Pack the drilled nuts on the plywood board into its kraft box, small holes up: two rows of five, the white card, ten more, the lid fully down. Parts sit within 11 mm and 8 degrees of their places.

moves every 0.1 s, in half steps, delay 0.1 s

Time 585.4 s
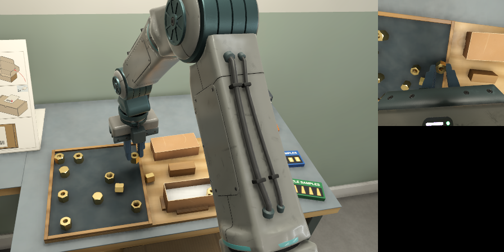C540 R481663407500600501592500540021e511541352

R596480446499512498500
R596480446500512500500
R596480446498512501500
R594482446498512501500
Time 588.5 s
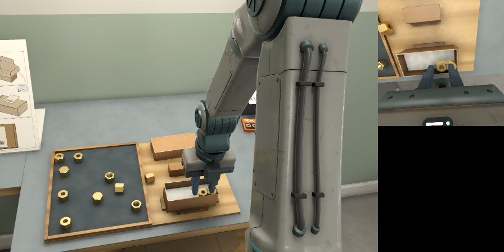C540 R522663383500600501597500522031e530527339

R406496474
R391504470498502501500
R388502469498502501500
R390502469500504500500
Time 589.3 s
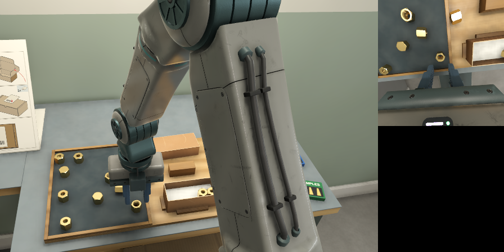C540 R481662372501600500598499519031e507528333

R388504469
R391504470501502502500
R397504471501502502500
R418512477
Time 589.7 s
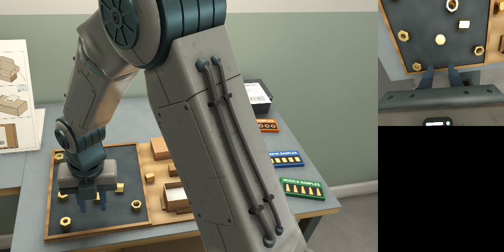C540 R458663366501600501599499517031e494531330

R443522484500502500500
R473518494
hold
hold
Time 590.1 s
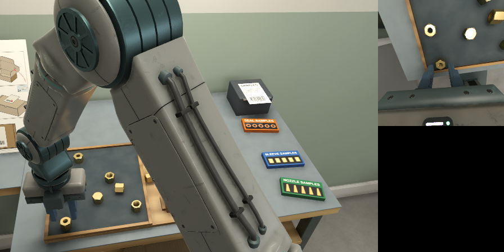C540 R445666362501600501599499515031e485536329

hold
R500512500
R500522500
R500524500
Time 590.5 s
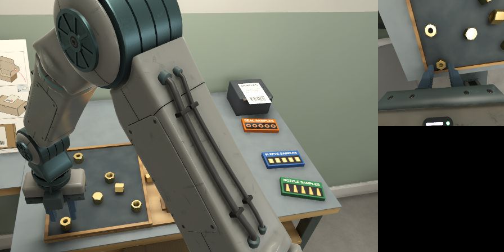C540 R445666362501600501599499515031e485536329

R500520500
R502512499
hold
hold
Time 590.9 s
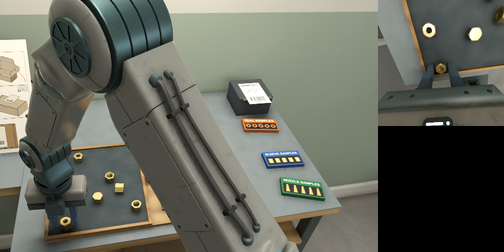C540 R445671362501600501599499516031e483539331

R500500500500500500485
hold
R500500500498500501491
hold
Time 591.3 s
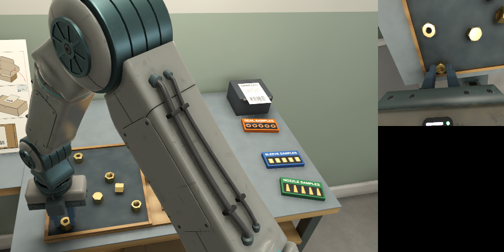C540 R445671362501600501599499516021e483539331

R502498501
R511486503
R528474508
R558472518500498500500
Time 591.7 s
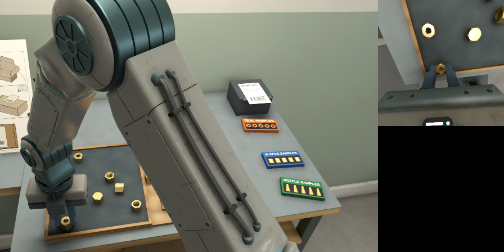C540 R446670362500600500599500516021e484538331

R585478524500496500500
R599482529
R601480530500496500500
R599482531
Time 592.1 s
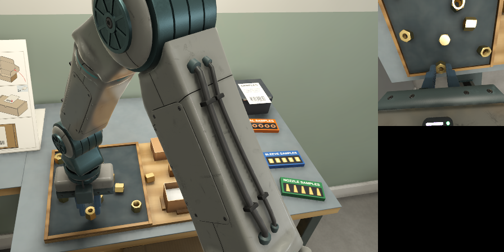C540 R461665367500600500598500517021e495532332

R599482531500496500500
R601482530
R601482530500496500500
R599482529
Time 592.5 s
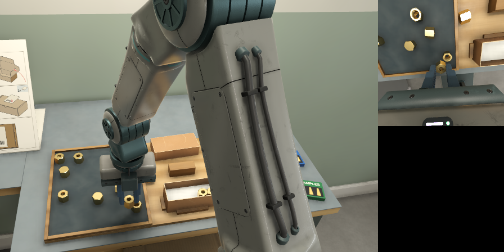C540 R482661373500600500598500520021e509528334

R592482528501496498500
R575486521
R553492515
R528496508
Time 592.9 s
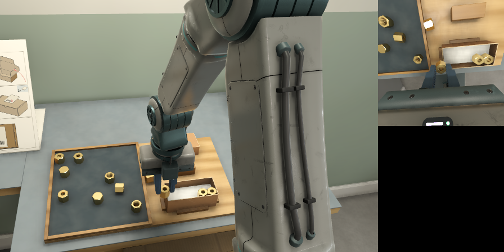C540 R501658378500600501597500523021e520525334

hold
hold
hold
R500512500
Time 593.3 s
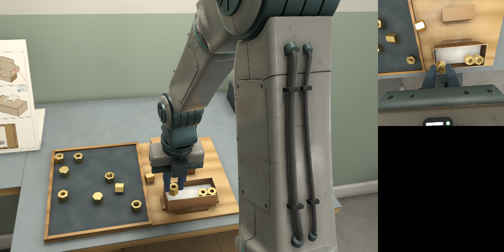C540 R504657379501600500597499522021e521525334

R500526500
R498530499
R496524495
R496514495
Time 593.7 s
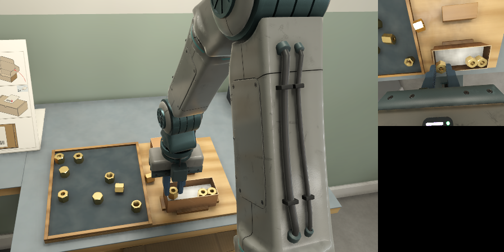C540 R504661379501600500597499522021e520527337

hold
R500500500
hold
R500500500500498500510
R500500500
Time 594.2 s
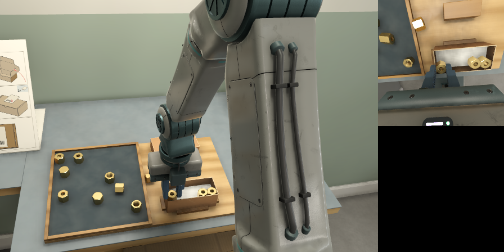C540 R504663378501600501597499522021e519527338

hold
hold
hold
hold
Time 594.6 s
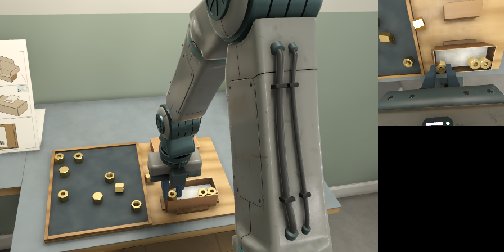C540 R504663378501600500597499523021e519528338

R498498501
R485488500
R469482501500502500500
R436488503
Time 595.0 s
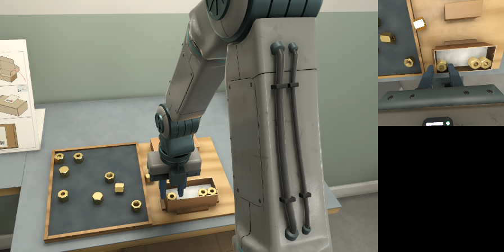C540 R503662378501600500597499523031e519527337

R407500503498504501500
R392508502
R390510502500504500500
R392510502
